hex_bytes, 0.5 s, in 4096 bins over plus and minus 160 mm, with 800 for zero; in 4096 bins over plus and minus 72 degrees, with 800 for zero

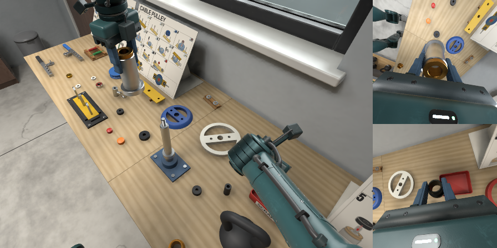R 197 481 296, 45 78 43, 66 2 -75, 33. L -169 316 502, -1 100 0, 54 1 84, 50. Base. Camera 654, -2 75 66, 100 3 0

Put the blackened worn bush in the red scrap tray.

76BB27B567FD77F7FFC7D800800800800800800A59800800800
